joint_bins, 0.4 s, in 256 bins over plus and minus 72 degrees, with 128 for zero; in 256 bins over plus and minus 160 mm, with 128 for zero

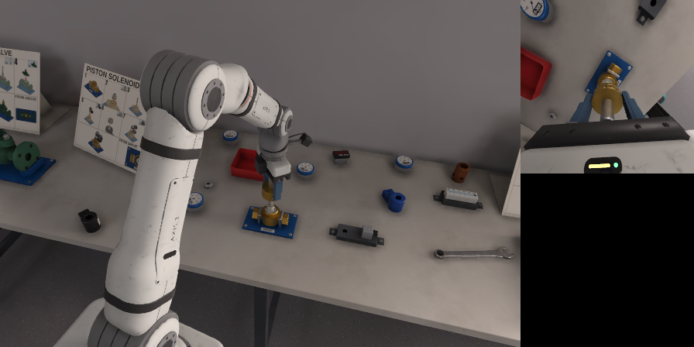R joints 4 26 107 0 47 -141, 568 -32 141, 1 0 -100, -68 -73 0, 53. Torso joints 537. Base. Camera -113 -298 849, 68 30 -67, 41 -91 1

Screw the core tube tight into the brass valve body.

128 134 131 128 119 128 100 128 128 128 128
